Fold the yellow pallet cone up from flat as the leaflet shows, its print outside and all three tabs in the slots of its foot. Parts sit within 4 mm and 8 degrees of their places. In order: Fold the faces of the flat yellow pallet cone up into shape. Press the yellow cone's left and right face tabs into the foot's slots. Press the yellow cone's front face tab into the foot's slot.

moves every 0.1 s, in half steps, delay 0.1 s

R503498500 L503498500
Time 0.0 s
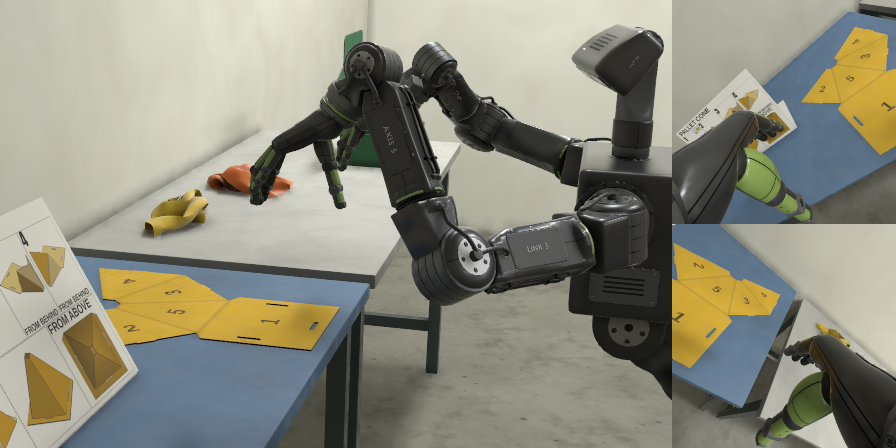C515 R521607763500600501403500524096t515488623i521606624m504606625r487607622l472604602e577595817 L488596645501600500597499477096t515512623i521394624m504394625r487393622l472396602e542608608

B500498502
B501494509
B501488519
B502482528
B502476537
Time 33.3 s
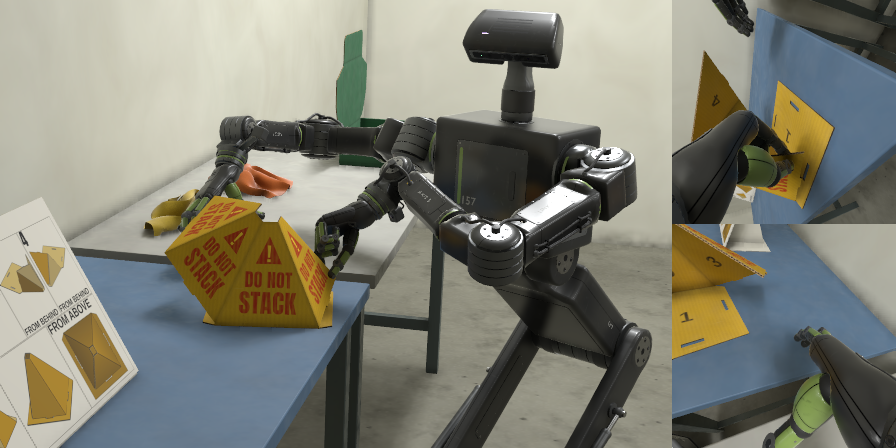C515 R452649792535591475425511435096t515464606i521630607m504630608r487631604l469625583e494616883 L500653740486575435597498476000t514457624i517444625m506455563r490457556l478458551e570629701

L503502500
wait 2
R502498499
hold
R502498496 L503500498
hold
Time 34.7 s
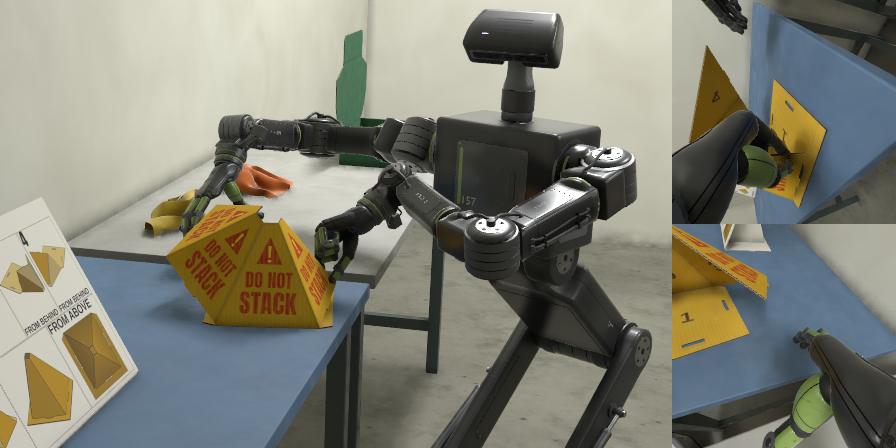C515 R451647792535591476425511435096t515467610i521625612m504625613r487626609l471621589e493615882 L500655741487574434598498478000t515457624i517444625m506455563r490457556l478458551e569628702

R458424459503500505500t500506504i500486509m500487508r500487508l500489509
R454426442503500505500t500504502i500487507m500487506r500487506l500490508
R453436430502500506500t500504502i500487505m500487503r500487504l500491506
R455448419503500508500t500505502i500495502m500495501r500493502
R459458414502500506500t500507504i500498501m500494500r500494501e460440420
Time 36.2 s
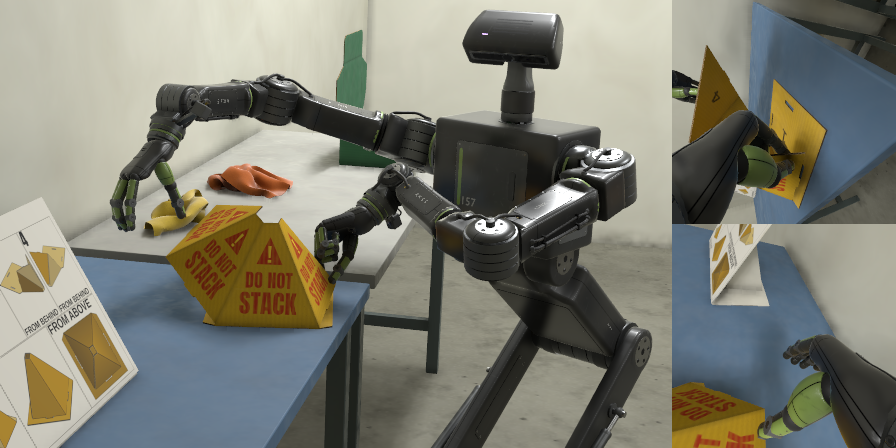C515 R425629726523596485425508435090t515494625i521600625m504599625r487600622l472599605e471587813 L500655741487574434598497478000t515457624i517444625m506455563r490457556l478458551e569628702

R528566450 L503502500e498494501
R537564483 L502506503498498501500e496488501
R539554517 L502508503498496504500e495492503
R537540538 L502510503496496505500
R539532541e494496551 L502510503497496502500
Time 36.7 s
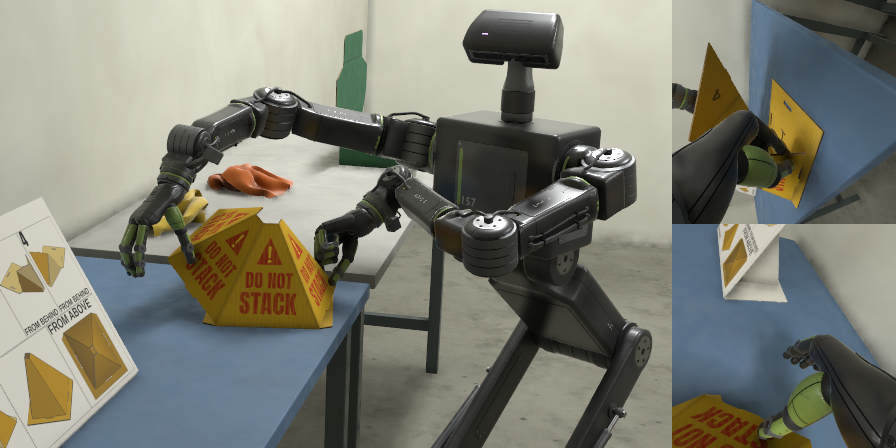C515 R433646719522596485425507435090t515495625i521600625m504599625r487600622l472599605e470590815 L500656741487573433598499480000t515457624i517444625m506455563r490457556l478458551e568627702

R543534533e499494543 L502510503497496502500
R546530524 L502508503498496504500
R543526516 L501506502500496503500
R534516510t500499499 L493506500
R523508505 L484508502
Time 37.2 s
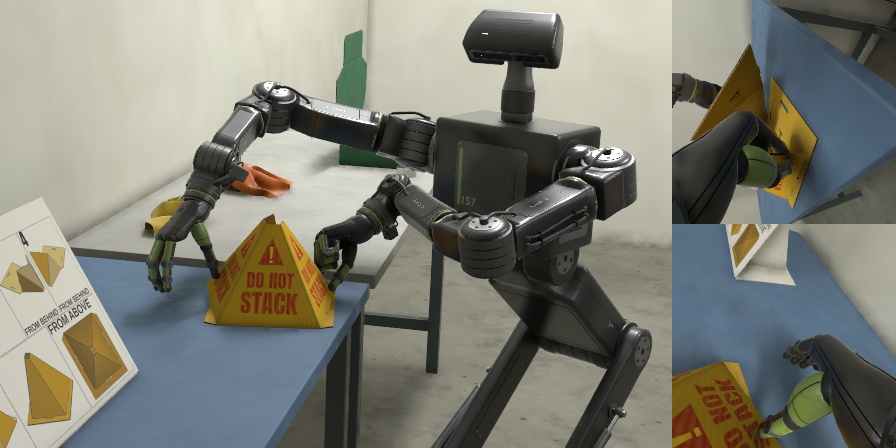C515 R442654726522596484424507435089t515495625i521600625m504599625r487600622l472599605e469589822 L500659742488571431599500483000t515457624i517444625m506455563r490457556l478458551e567628704

R518502502t500498499 L474508501500500500500
R517504500t501496499 L471508501t507489496i500507497
R516504501 L477508499
R517502500t502495499 L492502499
R513496498 L499504498
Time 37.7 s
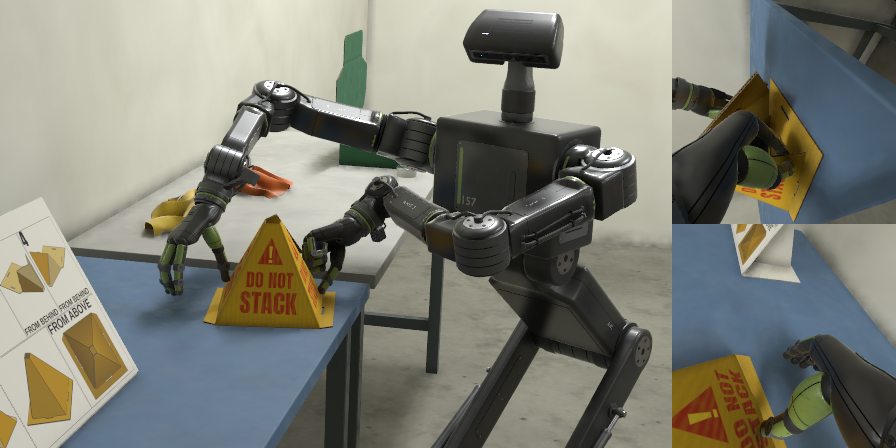C515 R447655727522596485424507435088t514497624i521600625m504599625r487600622l472599605e469589824 L494660742489571430599500484000t515460624i516446624m506455563r490457556l478458551e565628707

R509496499 L499508498
Rt504493499 L500512500
Rt505492499 L502516499
Rt506490499
Lt503488496i501507497
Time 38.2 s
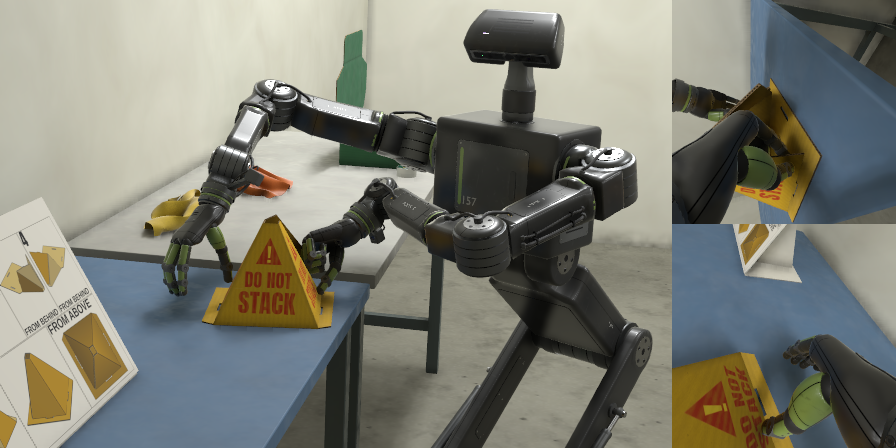C515 R448655727522596485424507435086t512499625i521600625m504599625r487600622l472599605e469589824 L494661742488570430599500483000t512459624i516446624m506455563r490457556l478458551e565629707

Rt507489498
Rt507488497 Lt505488497i501507498
Rt507487497
Rt508487497
R503498498t508486497 Lt506491497i501505498
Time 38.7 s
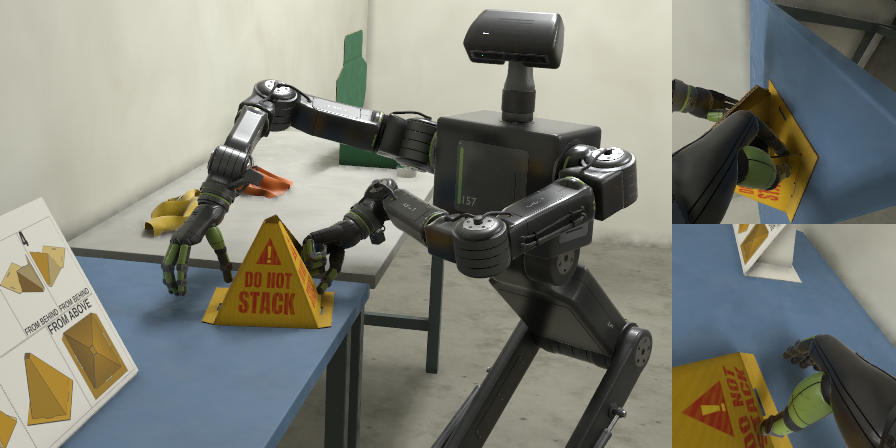C515 R447655727522596485425507435087t513498625i521600625m504599625r487600622l472599605e469589824 L494661743488571430599500483000t510459624i517446624m506455563r490457556l478458551e565629707

R497496500498500497500t508486497 Lt502497499i500502499
R490494503494502495500t508486496 Lt500501500i500499500
R483490510493504493500 Lt500503500i499497500
R480486519490504490500 L502504496t501504500i499494500
R482482530487504489500t502497499 L510492510506498501500t505519500i499482501m500502503r500502504l500502504
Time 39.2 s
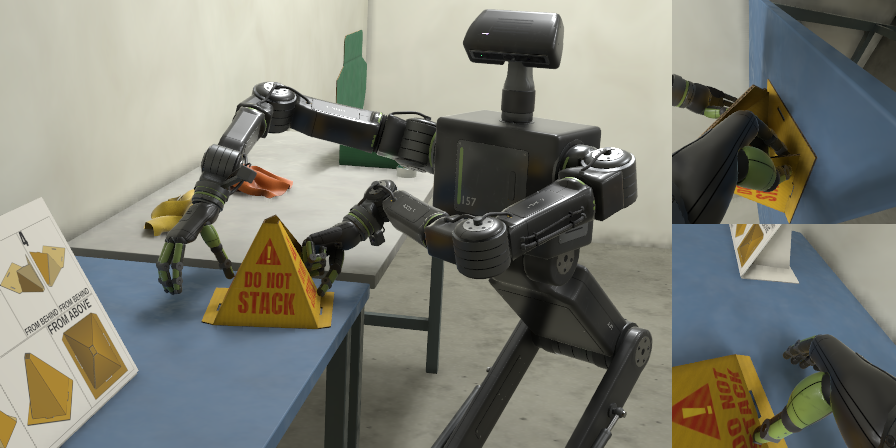C515 R445654728525595481424507435096t520487622i521600625m504599625r487600622l472599605e469590826 L494663742488571430599500483000t508462624i516446624m506455563r490457556l478458551e565629707

R486480542485504489500t495507502 L518480522512494504500t505528500i499471501m500501507r500501504l500501503
R497480551484504487500t494510503 L526470523522490507500t504522500i499477501m500501505r500502507l501502506
R508482556484502487500t494509502 L535468514529488509500t502511500i500489500m500500506l500500503e510496483
R515484556485502486500t497505501 L538470502533488511500m500500505r500500504l500500503e517478466
R521486554485502486500 L539470492532486514500m500500505r500500502l500500502e521466458
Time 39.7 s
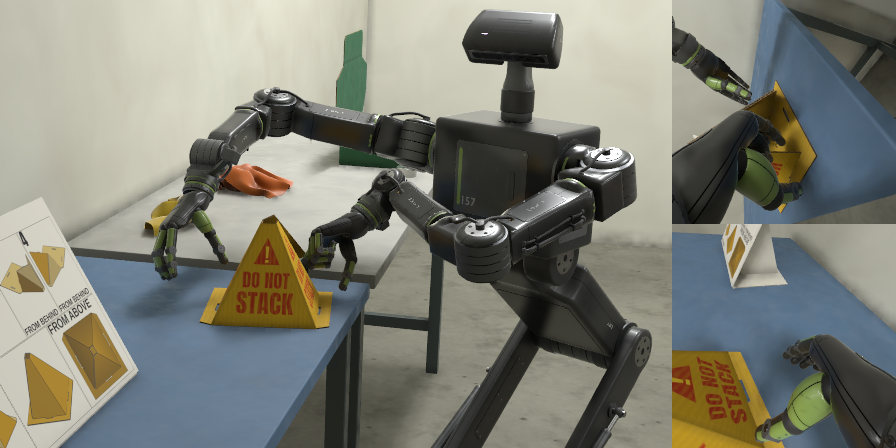C515 R443649740536587467423507436092t516493624i521600625m504599625r487600622l472599605e471596845 L500658747489581443599508491036t514488624i515418625m506457570r490460563l478460556e567628704

R525490553485504486500 L540470484534486513500t501500500r500500502e531468451
R529492551485504486500 L540472477534486513500e540482452
R534494544485502486500 L536472467532486514500l501500501
R537498535486502488500 L531474461532484514500r500500501
R538502522491502491500 L526478454533484511500l500501501
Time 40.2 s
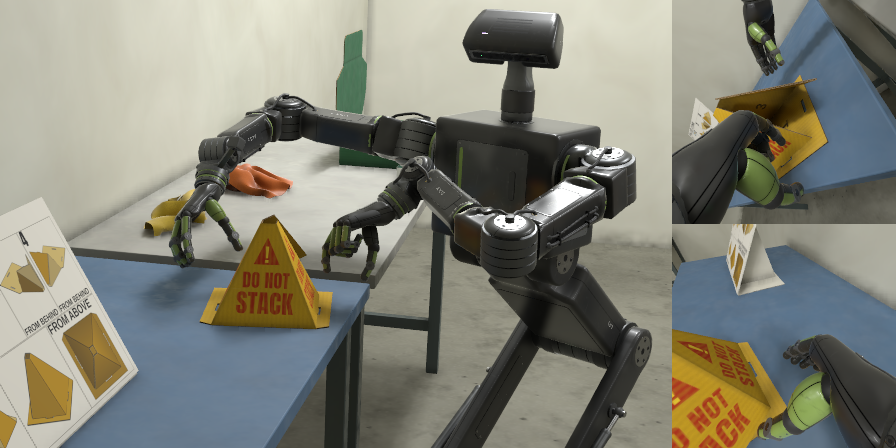C515 R451647753545577454422508437091t515494624i521600625m504599625r487600622l472599605e477602862 L509651741482593468597522509036t515488624i515418625m506457574r490460565l479460559e579626691

R537506511497500495500 L522478448533484508500l500501501
R532508497 L514480441533482508500
R522506489 L507482441532482507500
R514504492 L499484440532484504500
R506500498 L491486440534484503500e542522487
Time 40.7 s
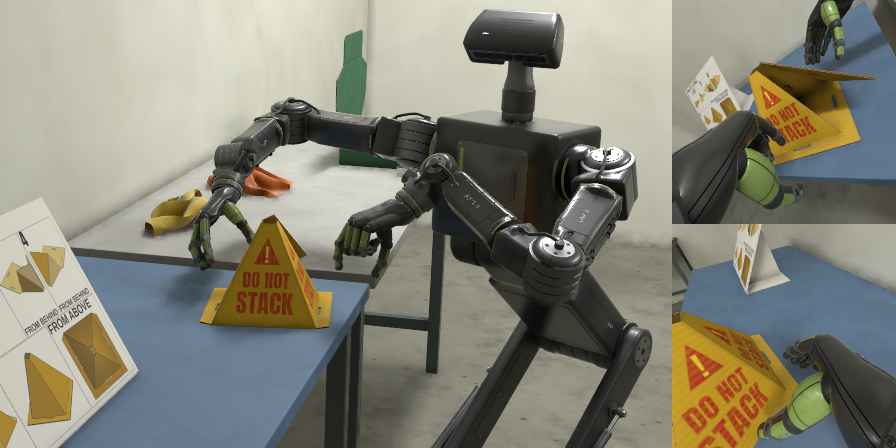C515 R458649753547574452422509438091t515494624i521600625m504599625r487600622l472599605e478604864 L513646728477597495592523531036t515488624i515418625m506457574r490460566l478461560e595632683

L484490440536484502500e533522494
L478494445534484500500
L472498446534486500500
L466500453534486500500
L461504459536486499500
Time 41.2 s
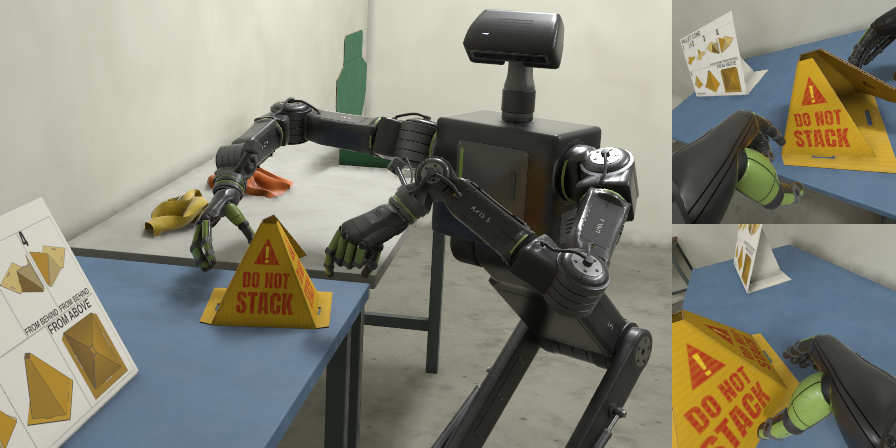C515 R458649753547574452422509438091t515494624i521600625m504599625r487600622l472599605e478604864 L507645714476595520587512548036t515488624i515418625m506457574r490460566l478461560e601636682

L454508469534488500500
L446514482524492500500
L442520495516494498500
L447522508509496499500
L458520517
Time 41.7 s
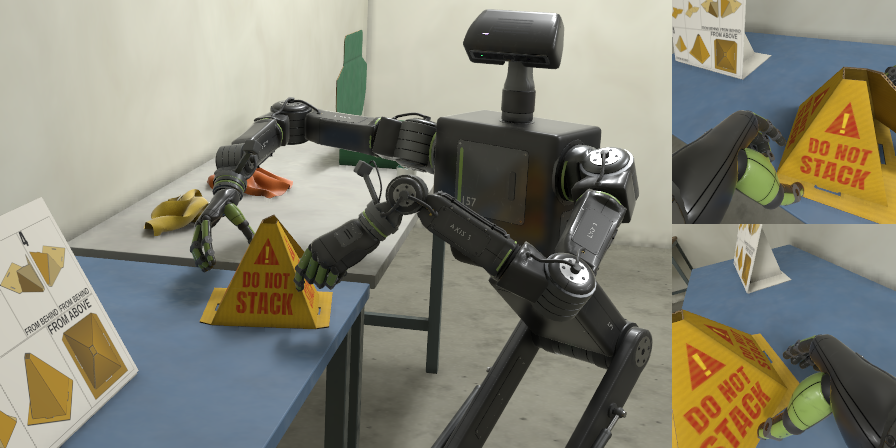C515 R458649753547574452422509438091t515494624i521600625m504599625r487600622l472599605e478604864 L492649709475587543582495557036t515488624i515418625m506457574r490460566l478461560e592639687

L478510513
hold
L503498500
hold
hold
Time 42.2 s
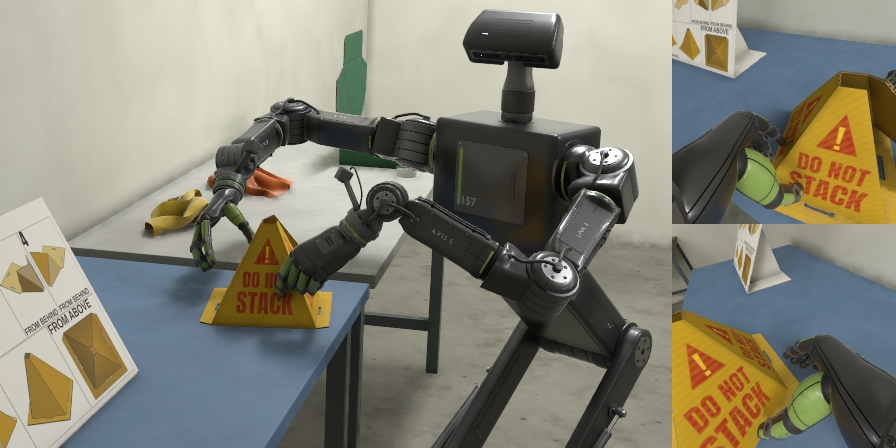C515 R458649753547574452422509438091t515494624i521600625m504599625r487600622l472599605e478604864 L488652711475587543582495557036t515488624i515418625m506457574r490460566l478461560e590640689

hold
L503496500
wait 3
R512506486 L498498501
R522514472 L497498502
R528518456e483482466 L495500503
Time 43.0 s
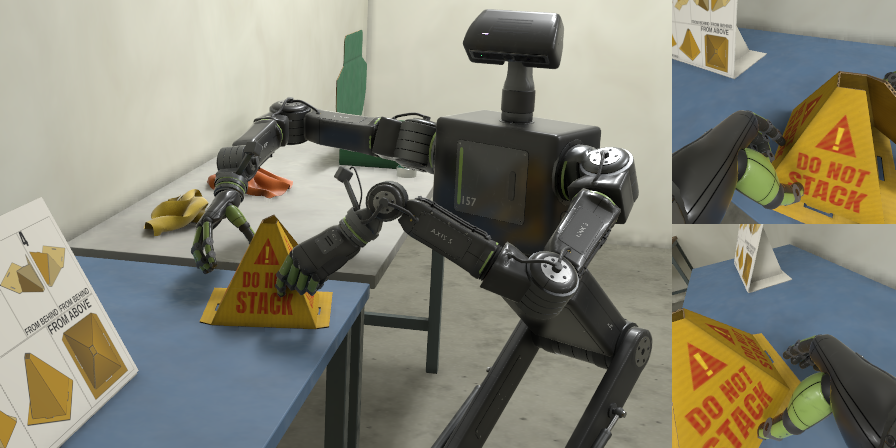C515 R460651751547574452422509438091t515494624i521600625m504599625r487600622l472599605e477603862 L487651711475587543582495557036t515488624i515418625m506457574r490460566l478461560e589639689

R524514448 L495500503
R517508448 L495500503
R510504456 L495498503
R507496465t501502501 L497498507
R509492474t502503501 L500496510
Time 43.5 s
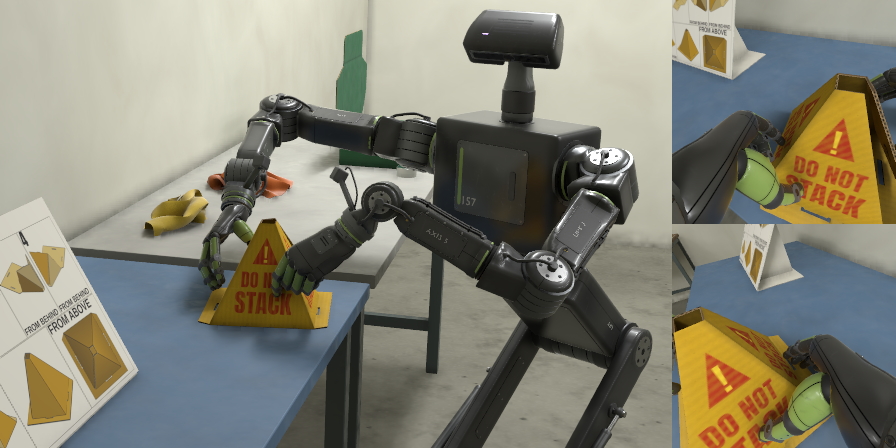C515 R464653739548574452423510438093t513492623i521600625m504599625r487600622l472599605e472599851 L485652712475587543582496558036t515488624i515417625m506457574r490460566l478461560e588639690

R507494478 L501498512
R506494481t504504501 L501498512
R504494482t505506502 L499498513i501503501
R506496484t508508503 L500500514i502505501
R505496489497502500500t510510503 L502500513i503507501
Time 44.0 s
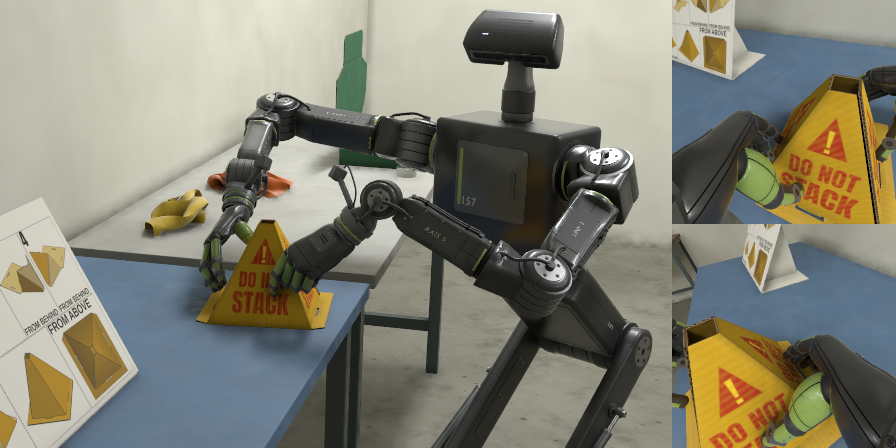C515 R465653735548574453423510437096t508488622i521600625m504599625r487600622l472599605e471598847 L485651713474587542581496558039t515488624i513412625m506457574r490460566l478461560e587639691

Rt512512504 Li503510500
R502496496t513514504 Li504511500
Rt514516504 Li504512500
Rt515517504 Li505513500
Rt516518504 Li505514500
Rt517519504 Li505516500
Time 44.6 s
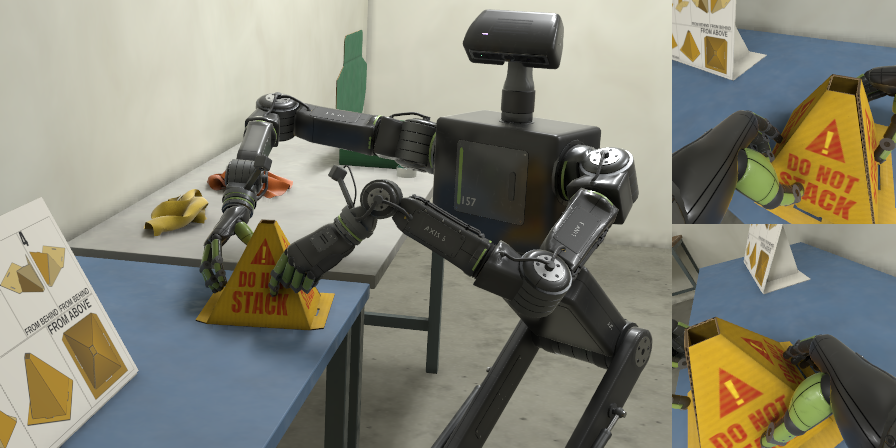C515 R465653735548574453423509437096t510489622i521600625m504599625r487600622l472599605e471598847 L485651712474587542581496559039t515488624i513413625m506457574r490460566l478461560e587639691

R499494496t517513504i500506499m500506500r500506500l500505498 L504498512503504500500t500509500i505507501
R490490507t518509502i500509497m500510499r500510498l500506497 L512492504t500517500i505497503
R478482521t517508501 L525482490t500516500i506494503
R466472539t513506500l500504497 L539468472i505495502
R457462553t501497499 L551456454i501495500e538478468
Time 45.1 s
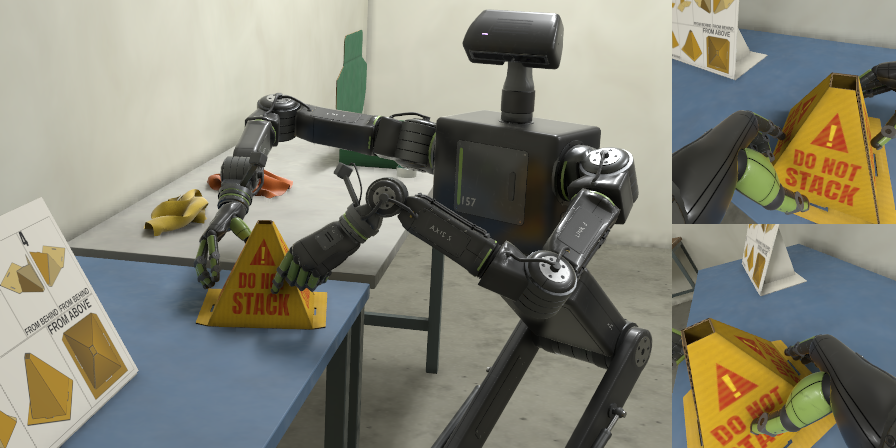C515 R460650739548573452423509437095t528497624i521605624m504609624r487609620l472605602e472599851 L490648709474586543581496558059t515505624i519406627m506457574r490460566l478461560e591639688

R453454558t490490498 L557448452i497495498
R453448555t488489498 L559444455i496496498
R456446551t490492498 L559442458
R459444546 L554442466
R467454536 L546452475i499499500
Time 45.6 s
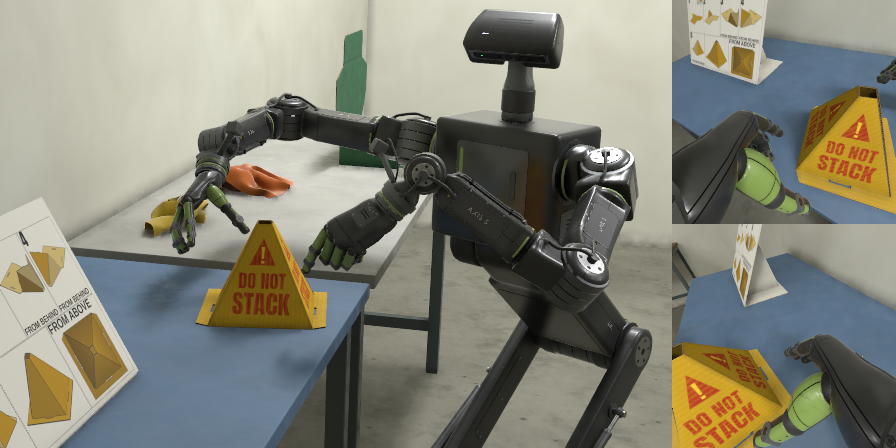C515 R449638751547573451422509438096t517485622i521605625m504609624r487610620l472607600e476601860 L503635699474586543581496558062t515506624i516401625m506457574r490460566l478461560e600633681

R479466525 L533466481
R489480513 L517480490
hold
L503498500
hold
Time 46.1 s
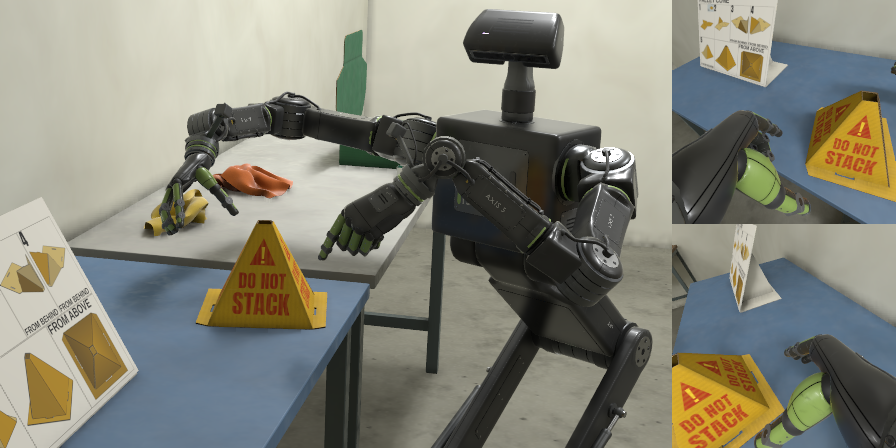C515 R444632756548574452423509437096t515484622i521605625m504609624r487610620l472607600e477601862 L508629696474586543582495558062t515506624i515400625m506457574r490460566l478461560e604630679

hold
hold
hold
R506496501
hold
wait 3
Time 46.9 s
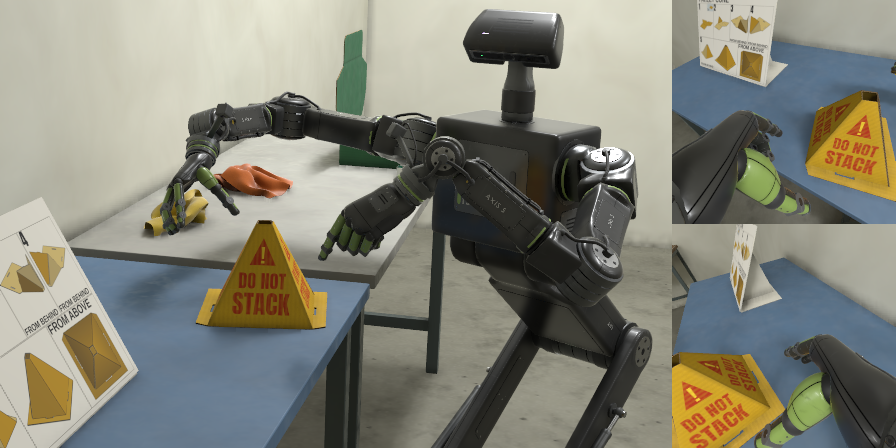C515 R445632756547574452423509437096t515484622i521605625m504609624r487610620l472607600e477601862 L508629696474586543582495558062t515506624i515400625m506457574r490460566l478461560e604630679

hold
hold
hold
hold
hold
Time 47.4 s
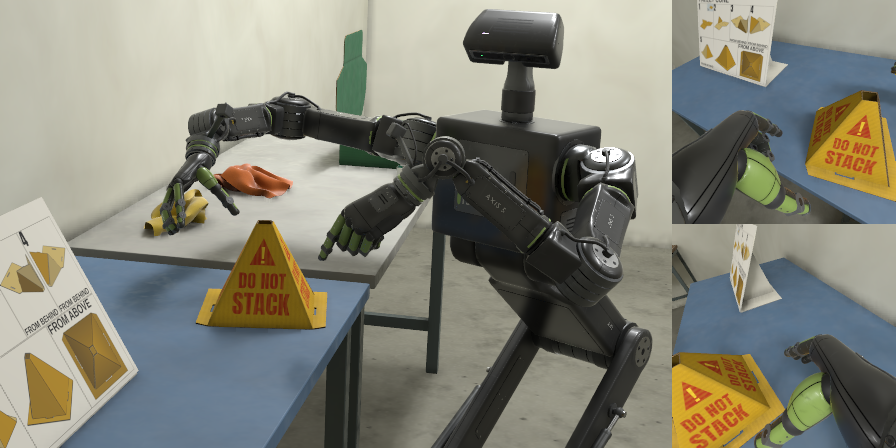C515 R444632756547574452423509437096t515484622i521605625m504609624r487610620l472607600e477601862 L508629696474586543582495558062t515506624i515400625m506457574r490460566l478461560e604630679

done
